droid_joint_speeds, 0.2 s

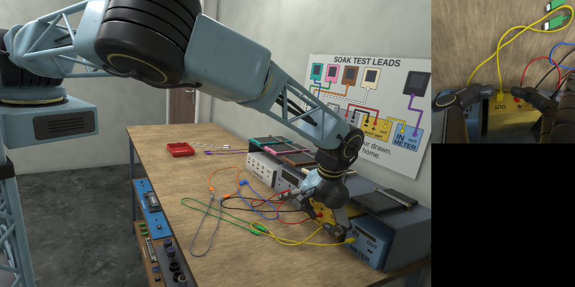R joints 92 80 63 84 -67 52 -89, 552 -617 57, 25 7 -97, 31 94 15, 28, tips 0 -27 158, 30 124 158, 0 24 160, -30 124 157. Torso joints 622. Base. Camera -140 -821 489, 71 63 -32, 68 -73 7

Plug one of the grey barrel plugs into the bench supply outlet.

[0.38, -0.20, 0.00, 0.60, -0.09, -0.14, 0.17, 0.82, 0.000, 0.000, 0.000, 0.000, 0.000, 0.000, 0.000, 0.000, 0.000, 0.000, 0.000, 0.000, -0.007, -0.001, 0.000, 0.00]
